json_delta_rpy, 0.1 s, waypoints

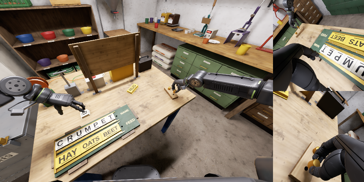R 583 -297 68, 0 0 -100, 95 32 0, 13, tips 13 25 104, 19 51 105, 6 51 105, -8 34 52, -18 33 46. L 380 306 149, 0 -1 -100, -18 98 -1, 81, tips 13 11 103, 20 -89 104, 6 -90 105, -8 -34 55, -17 -33 50. Base. Camera 134 -3 543, 69 -2 -72, -3 -100 0

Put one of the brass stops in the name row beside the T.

{"right": {"position": {"x": -35.4, "y": 89.9, "z": 18.8}, "rotation": {"roll": 0.0, "pitch": 0.1, "yaw": 0.2}, "grip": 0.01, "thumb": {"thumb_x": 1.0, "thumb_y": 13.1, "thumb_z": -4.0}, "index": {"index_x": -0.8, "index_y": -6.1, "index_z": -1.9}, "middle": {"middle_x": -0.3, "middle_y": -7.1, "middle_z": -3.2}, "ring": {"ring_x": 0.1, "ring_y": 0.9, "ring_z": -3.3}, "little": {"little_x": -0.3, "little_y": 0.9, "little_z": -3.2}}, "left": {"position": {"x": -0.1, "y": -0.5, "z": -0.5}, "rotation": {"roll": 0.3, "pitch": 0.2, "yaw": -0.3}, "grip": 0.99, "thumb": {"thumb_x": 0.0, "thumb_y": -0.4, "thumb_z": 0.3}, "index": {"index_x": 0.0, "index_y": -0.2, "index_z": 0.0}, "middle": {"middle_x": -0.1, "middle_y": -0.2, "middle_z": 0.0}, "little": {"little_x": 0.2, "little_y": 0.0, "little_z": 0.1}}, "base": {"forward": 0.1, "left": 0.2, "turn_left": 0.0}}
